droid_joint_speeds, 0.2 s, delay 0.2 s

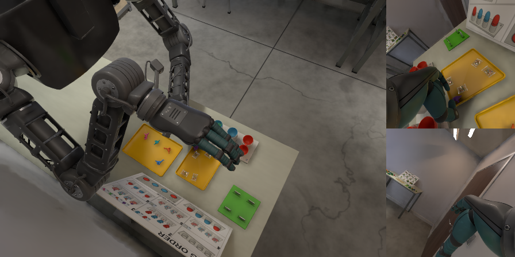R joints 48 13 -26 121 3 -98 30, 587 -119 521, 50 1 -87, 87 0 50, 96, tips 15 -12 123, 21 106 124, 4 106 125, -13 107 122. L joints 20 18 -58 100 3 -84 60, 420 26 38, -21 3 -98, -98 -5 21, 14, tips 17 -26 106, 17 -68 107, 6 -43 74, -10 -40 66. Torso joints 469. Base. Camera 684 -288 995, -29 35 -89, 84 53 -7

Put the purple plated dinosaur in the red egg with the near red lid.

[0.00, 0.00, 0.00, -0.01, 0.00, 0.00, 0.00, 0.00, 0.000, 0.000, 0.000, 0.000, 0.000, 0.000, 0.000, 0.000, 0.000, 0.000, 0.000, 0.000, -0.11, -0.07, -0.09, -0.13, -0.39, 0.00, 0.33, 0.85, 0.000, 0.000, 0.000, 0.000, 0.000, 0.000, 0.000, 0.000, 0.000, 0.000, 0.000, 0.000, 0.000, 0.000, 0.000, 0.00]
